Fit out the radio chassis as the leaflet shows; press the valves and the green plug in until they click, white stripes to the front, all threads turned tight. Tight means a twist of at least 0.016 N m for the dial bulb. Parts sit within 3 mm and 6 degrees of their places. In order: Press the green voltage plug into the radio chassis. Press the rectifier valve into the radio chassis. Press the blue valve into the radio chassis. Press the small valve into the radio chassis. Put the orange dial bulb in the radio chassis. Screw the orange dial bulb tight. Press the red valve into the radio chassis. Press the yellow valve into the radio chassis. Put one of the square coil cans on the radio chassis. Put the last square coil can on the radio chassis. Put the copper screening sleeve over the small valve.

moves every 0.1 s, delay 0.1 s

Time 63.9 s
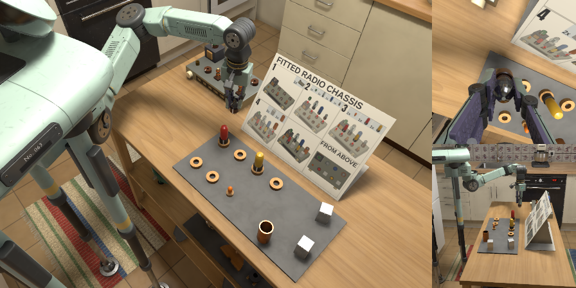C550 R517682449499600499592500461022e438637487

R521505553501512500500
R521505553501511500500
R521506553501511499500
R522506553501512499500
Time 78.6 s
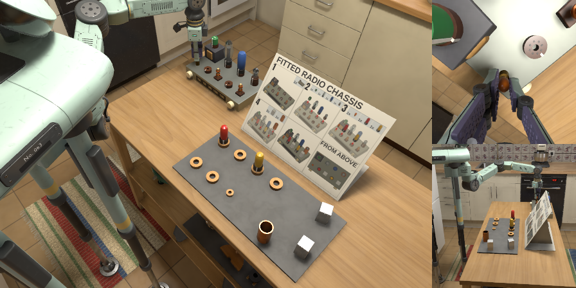C550 R481702537500600500496500400014e404635490

R500501500500543500500
R500501500500554500500
R500501499500553500500
R500501499499554500500
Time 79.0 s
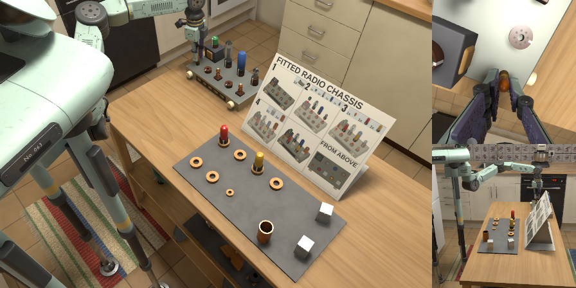C550 R481702537500600500449500414014e403637491

R500501499499553500500
R500501499500553500500
R500501499500553500500
R500501499500554501500
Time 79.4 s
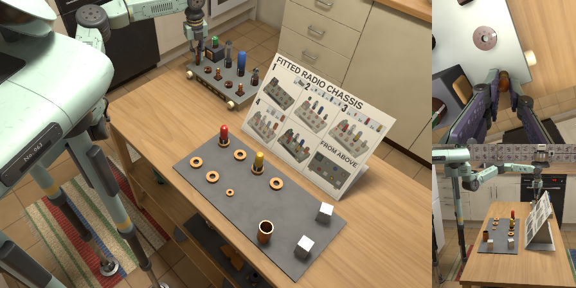C550 R481702537500600500403500474014e403641492

R499501499500554500500
R499501499500554500500
R499501499500553500500
R499501499500553501500
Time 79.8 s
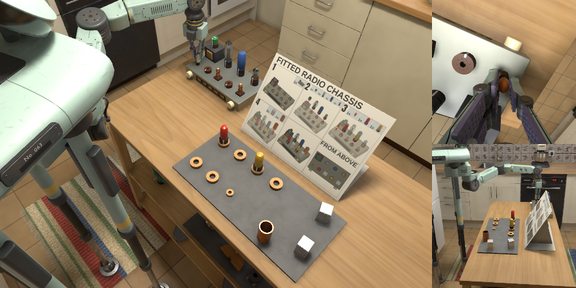C550 R481702537501600500414500550013e402643492

R499501499499554501500
R499501499499554501500
R499500499500554500500
R499500499500553500500
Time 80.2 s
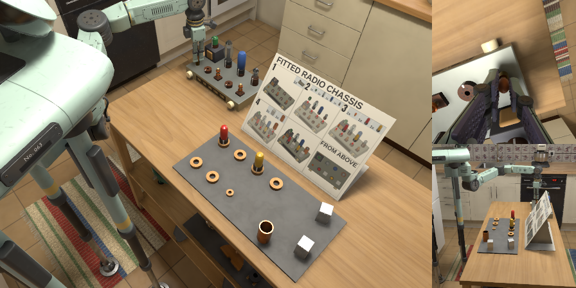C550 R481702537500600500473500596013e403645493

R499500499500553501500
R499500499500554501500
R499500499499554501500
R499500499499553501500
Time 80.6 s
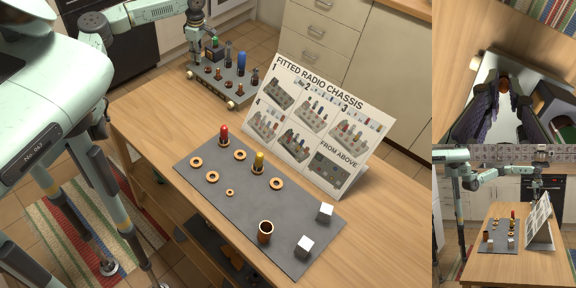C550 R482702537500600501549499587013e402647493

R499500499500553500500
R499500499500553500500
R499500499500554501500
R498500500500554501500
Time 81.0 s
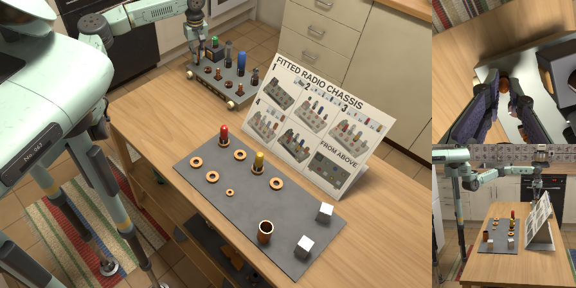C550 R482702537501600501596499529013e402649493

R498500500499554501500
R499500500499552501500
R499500500500550500500
R499500500500532500500
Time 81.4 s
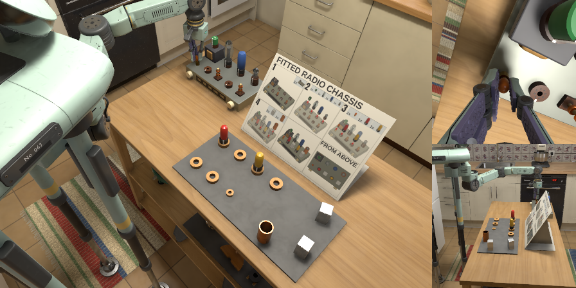C550 R482702537500600500588500453013e403650493

R499500500500513500500
hold
hold
R499500500500499501510
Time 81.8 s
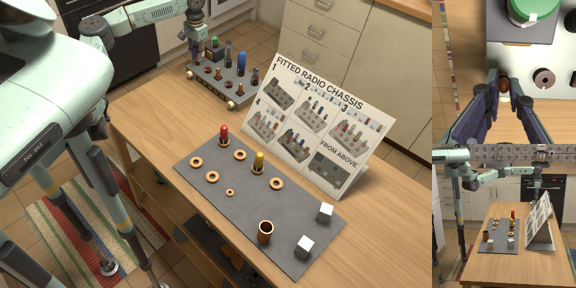C550 R482702536501600500571499429013e402650493

hold
hold
R500499500500500500500
R500499500500496500500
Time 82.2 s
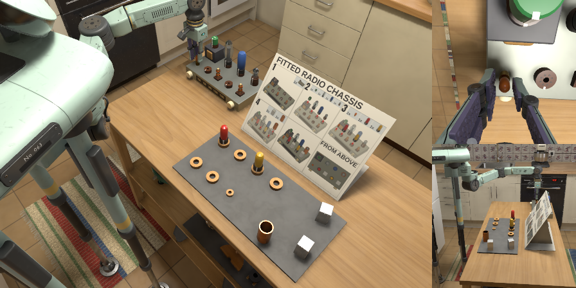C550 R481702537500600500571500430023e402650493

R500500500500478500500
R500500500500457500500
R500500500500446500500e500500500
R500500500500444500500
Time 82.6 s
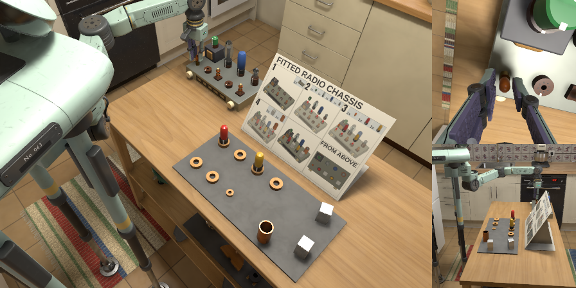C550 R481702537500600500589500455023e402649493

R500501500500444500500
R500500500500444500500
R500500500500444500500
R500500500500444500500
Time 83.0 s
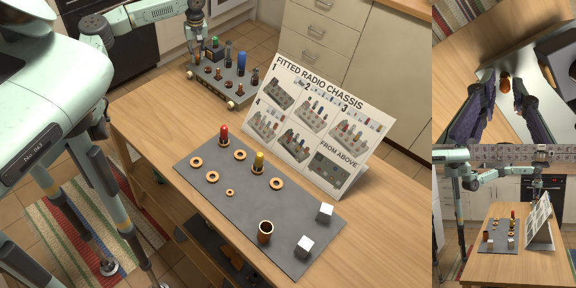C550 R481702536500600500594500533023e402649493

R500500500500444500500
R500499500500444500500
R500500500500445500500
R500500500500446500500
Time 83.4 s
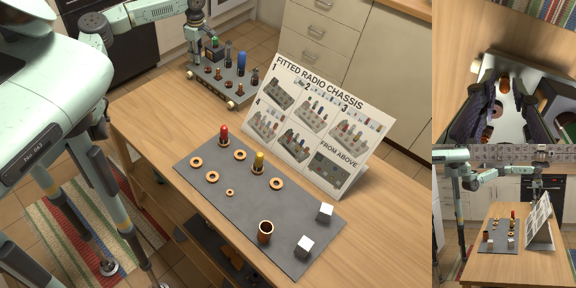C550 R481702537500600500540500592023e403647493

R500500500500445500500
R500500500500445500500
R500500500500445500500e500499500
R500500500500444500500
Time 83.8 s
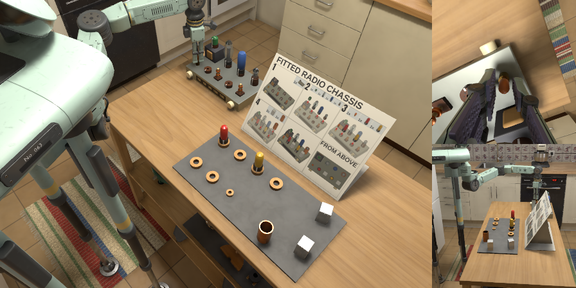C550 R481702536500600500462500593023e403645493

R500500500500444500500
R500500500500445500500
R500500500500445500500
R500500500500444500500
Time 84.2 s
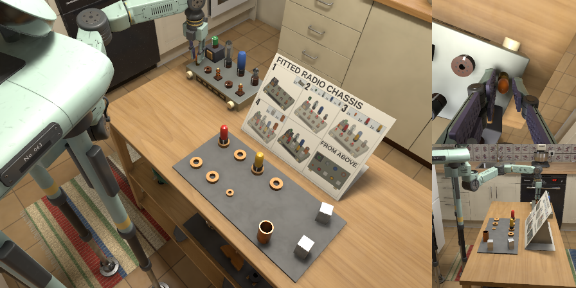C550 R481702537500600500407500536023e402643492

R500500500500444500500
R500500500500444500500
R500500500500445500500
R500500500500444500500
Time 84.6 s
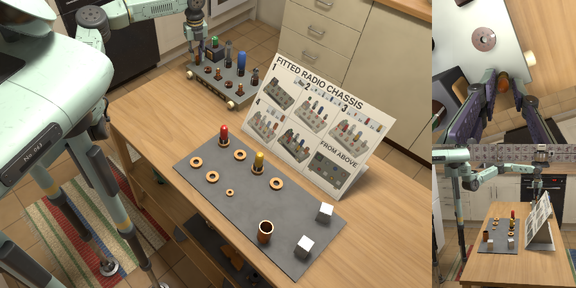C550 R481702537500600500410500457023e403640492

R500499499500444500500
R500500500500445500500
R500500500500445500500
R500500500499448500500
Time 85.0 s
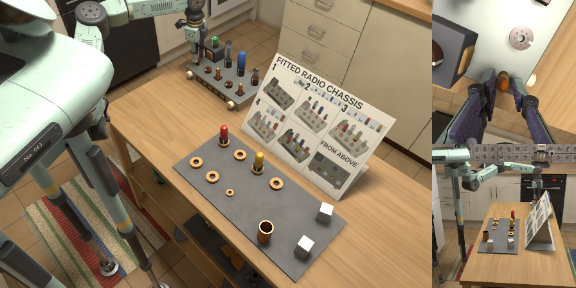C550 R481702536500600500469500405023e403637491

R500499500500467500500
R500500500500488500500
hold
R500500500500500500489
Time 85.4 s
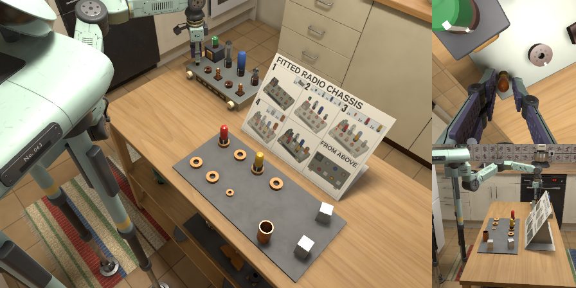C550 R481702536500600500518500402023e404634490

hold
hold
hold
R500500500500504500497
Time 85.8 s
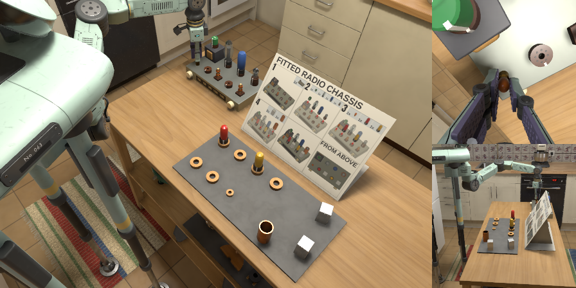C550 R481702536500600500518500402014e404634490

R500500500500523500500
R500500500500543500500
R500500500500554500500
R500500500500555500500
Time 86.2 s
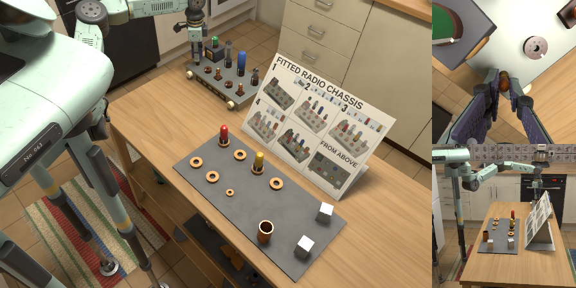C550 R481702537500600500487500401013e404636491

R500500500500556500500
R500500499500555500500
R500500499500556500500
R500500499499556500500
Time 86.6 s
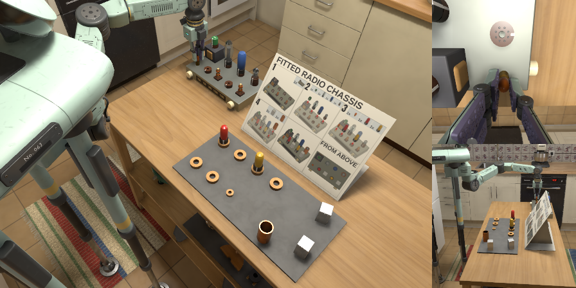C550 R481702537500600500419500441013e403639491

R500500499499555500500
R500500499500555500500
R499500499500555500500
R499499499500556500500
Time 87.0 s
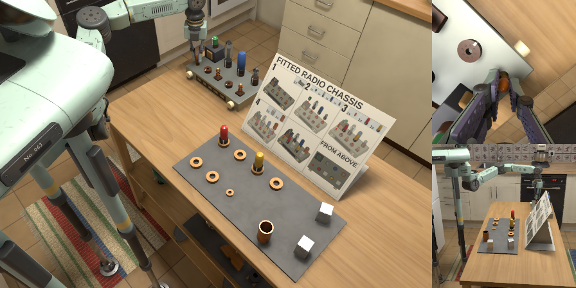C550 R481702537500600500402500518013e403642492

R499499499500555500500
R499499499500557500500
R499499499499555501500
R499499499499555501500
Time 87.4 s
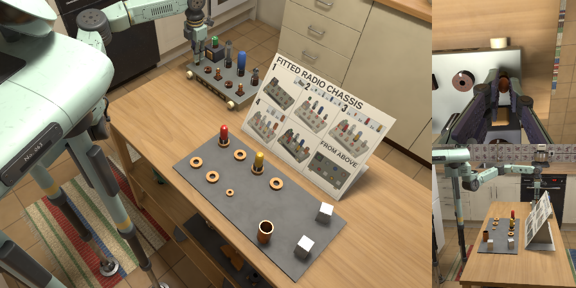C550 R481702537500600501446500584013e402644492

R499499499500556500500
R499499499500556500500
R499499499500555501500
R499499499500556501500
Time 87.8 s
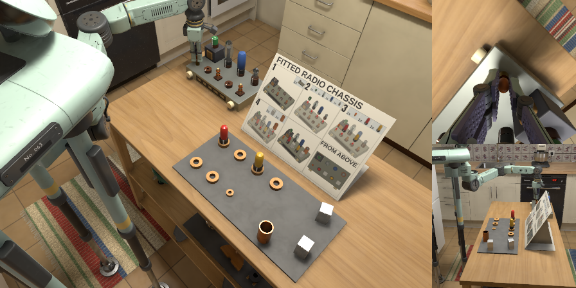C550 R482702537501600501523499597013e402646493

R499499499499556500500
R498499499499555500500
R498499499500555501500
R498499499500557501500
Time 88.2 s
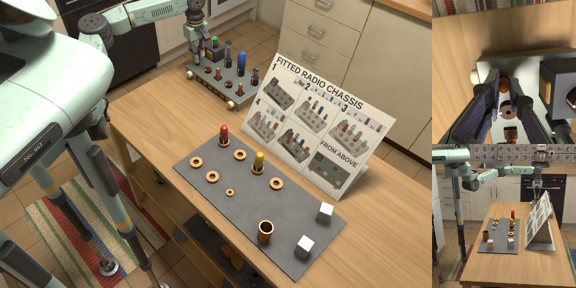C550 R482702537501600500586499551013e402648493

R499499500500555501500
R499499500500556500500
R498499500500556500500
R498499500500552501500
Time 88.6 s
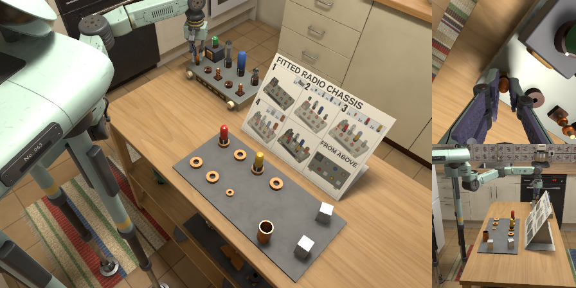C550 R482702537500600500596500473013e402650493

R499499500500533501500
hold
R499499500500502500500
hold
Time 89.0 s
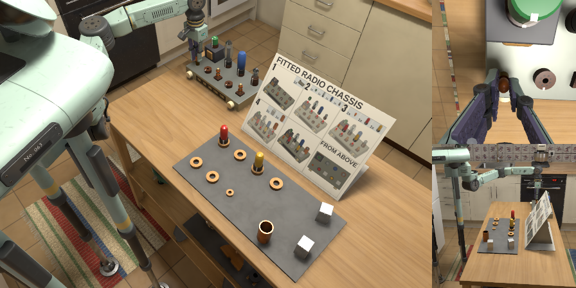C550 R482702536500600500571500430013e402650493

R499499500500499500510
hold
R499499500
hold
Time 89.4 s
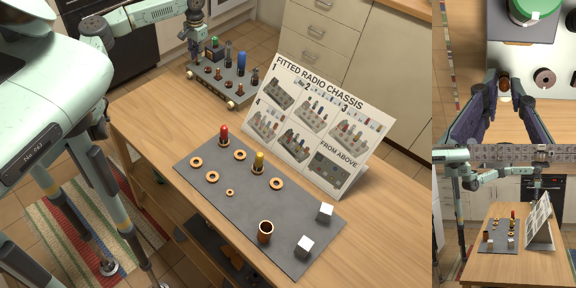C550 R481702536500600500571500430021e402650493

R500500500500496500500
R500500500500477500500
R500500500500456500500e500500500
R500500500500446500500
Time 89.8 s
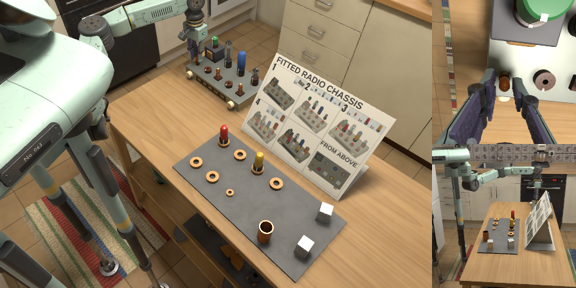C550 R481702536500600500580500440023e402650493

R500500500500444500500
R500500500500444500500
R500500500500444500500
R500500500500443500500
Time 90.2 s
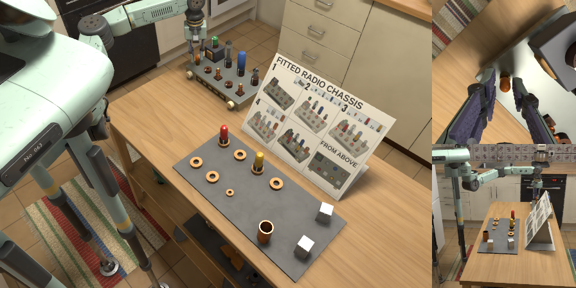C550 R481702536500600500599500516023e402649493

R500500500500444500500
R500500500500443500500
R500499500500444500500
R500500500500444500500e501498500
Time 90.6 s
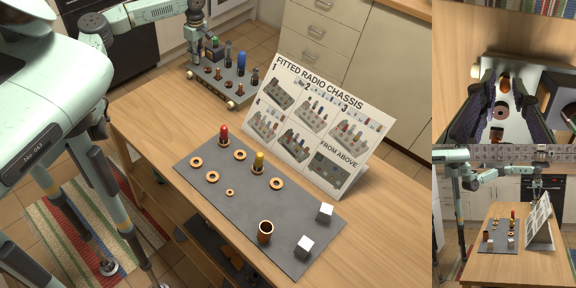C550 R481702536500600500555500584023e402647493

R500500500500442500500
R500500500500442500500
R500500500500444500500
R500500500500443499500
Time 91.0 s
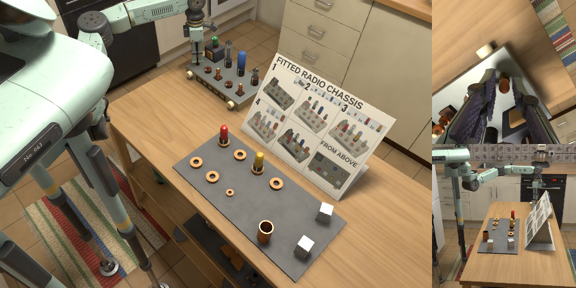C550 R481702536499600500477500597023e403646493

R500500500500443500500
R500500500500443500500
R501500500500443500500
R500500500500444500500
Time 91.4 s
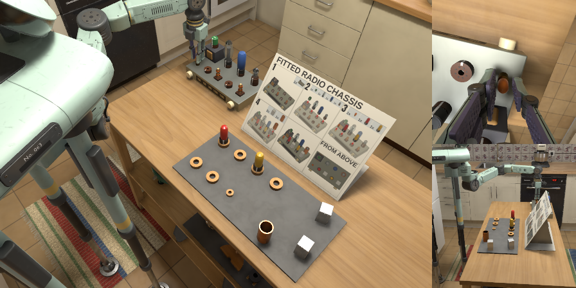C550 R481702537500600500412500548023e403643492

R500500500500444500500
R500500500500444500500
R500500500500444500500e500496499
R500499500500444500500
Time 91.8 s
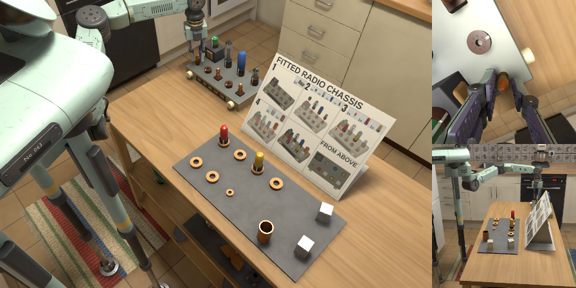C550 R481702536500600500405500468023e403640492

R500499500500443500500
R500500500500442500500
R500500500500447500500
R500500500500467500500
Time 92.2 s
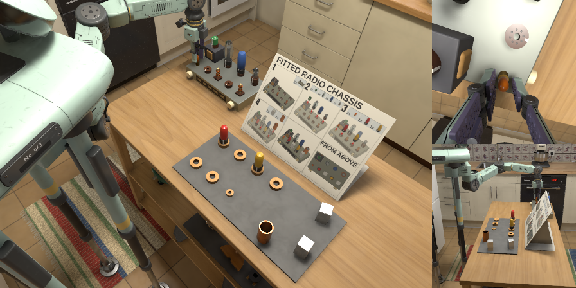C550 R481702537500600500460500408023e403638491

hold
R500500500500498500500
R500500500500500500489
hold
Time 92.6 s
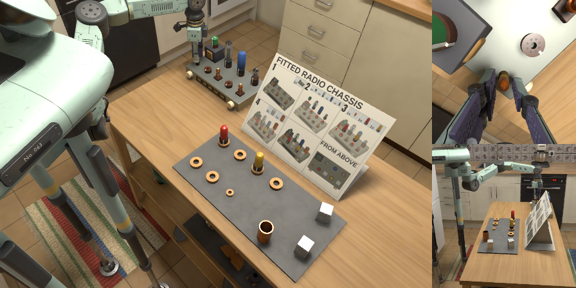C550 R481702536500600500488500401023e403636491

R500500500
hold
R500500500500504500500
R500500500500523500500
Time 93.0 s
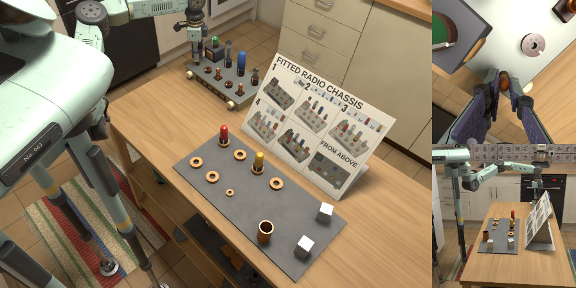C550 R481702537500600500488500401014e403636491

R500500500500544500500
R500500500500555500500
R500500499500557500500
R500500499500557500500
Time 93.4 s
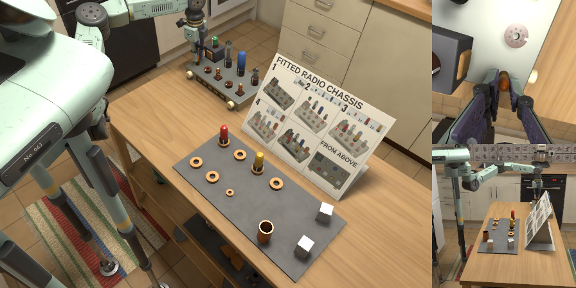C550 R481702537500600500440500420014e403639491

R500499499500557500500
R500499499499556500500
R500499499499557500500
R499499499500557500500
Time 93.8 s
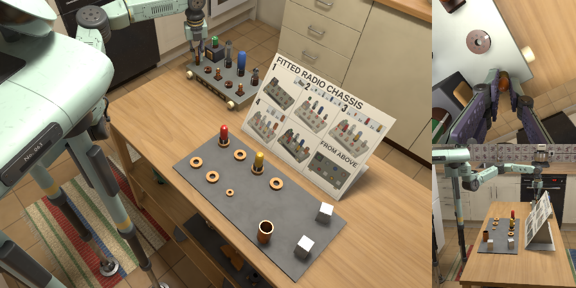C550 R481702537500600500400500490014e403641492

R499499499500557500500
R499499499500557500500
R500499499500556500500
R499499499500557500500
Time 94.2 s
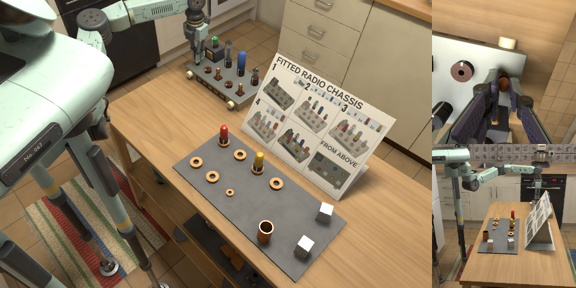C550 R481702537500600500425500566013e402644492

R499499499499558501500
R499499499499557501500
R499499499500557500500
R499499499500556500500
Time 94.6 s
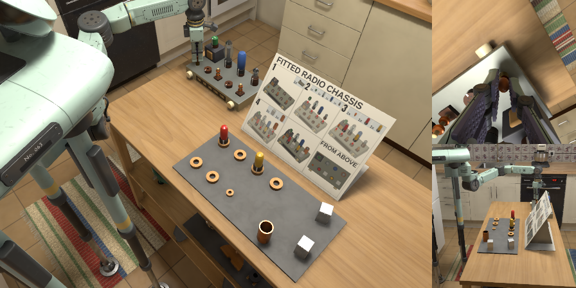C550 R481702537500600500498500600013e403646493

R499499499500557500500
R499499499499556501500
R499499499499557501500
R499499499500557501500
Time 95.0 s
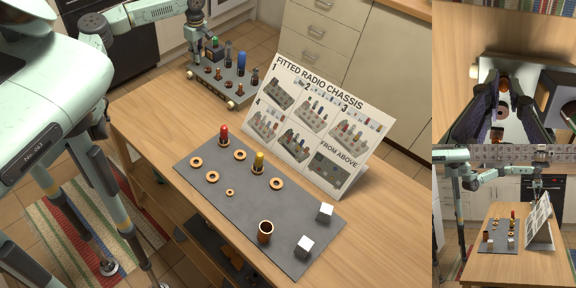C550 R482702537500600500572499569013e402648493

R499499499500556500500
R498499499500557500500
R498499499500557500500
R498499500500558501500
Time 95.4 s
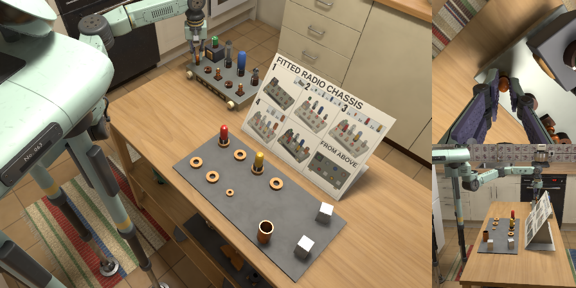C550 R482702537501600501600499494014e402649493

R499500500500554501500
R499500500499533501500
R499500500499513501500
hold
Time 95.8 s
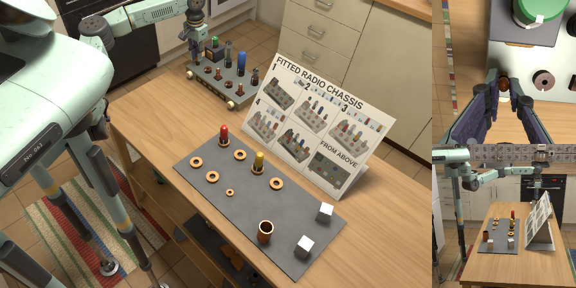C550 R482702536500600500573500431014e402650493

hold
R498500500500499500510
hold
hold
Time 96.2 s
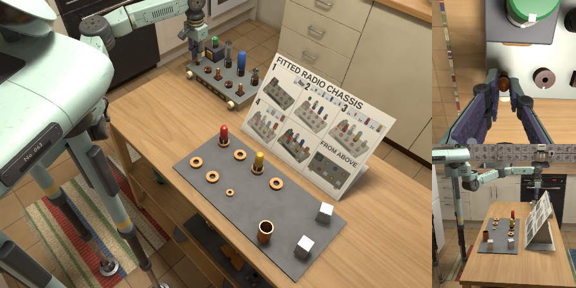C550 R482702536500600500571500429014e403650493

R500500500
hold
hold
hold
R500493500
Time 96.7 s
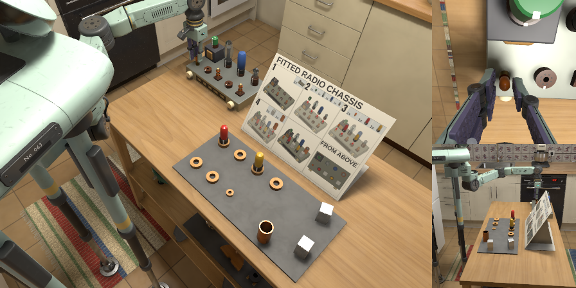C550 R481702536500600500571500430024e402650493

R501486499
R502478495500499500500
R503475487500497500515
R507479473500494500500e496492498
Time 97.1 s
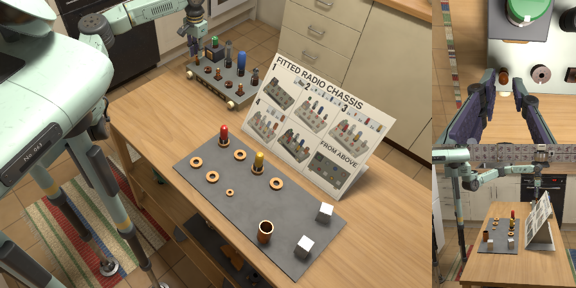C550 R481697536500600500572500430024e403648493

R510487459500491500500
R513495450500489500500
R513497447500489500500
R514498445499488500500
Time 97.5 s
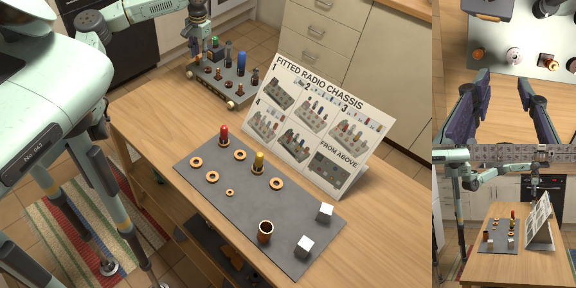C550 R486691521500600501579500439039e401644492

R514499446499488500500
R514499445499488500500
R513499446499489500500
R514498447499489500500
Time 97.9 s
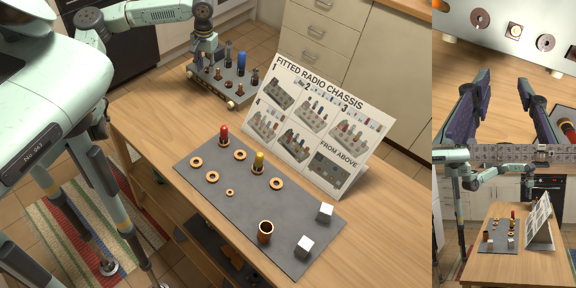C550 R492690498500600501588500453039e402642492

R515498445499488500500
R514499446499488500500
R514499446499488500500
R514498446499488500500
